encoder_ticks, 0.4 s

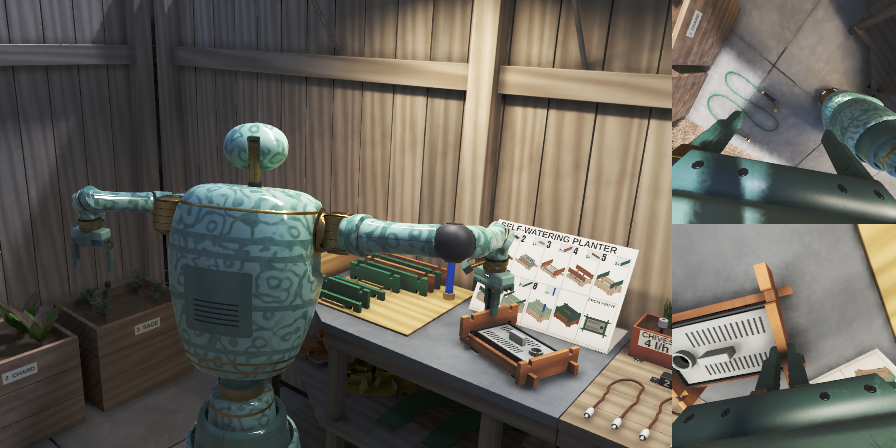R joints 81 115 -82 102 122 -91 -121, 265 -633 95, 1 -2 -100, 72 69 0, 11. L joints 91 19 89 122 54 123 -3, 174 574 101, 0 0 -100, 0 -100 0, 110. Torso joints 244. Base. Camera -1385 -632 813, 92 25 -29, 27 -96 3
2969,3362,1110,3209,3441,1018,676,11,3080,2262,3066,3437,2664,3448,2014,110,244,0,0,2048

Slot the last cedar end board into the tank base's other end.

2970,3349,1070,3202,3411,1069,661,0,3081,2259,3064,3440,2663,3448,2014,110,244,0,0,2048
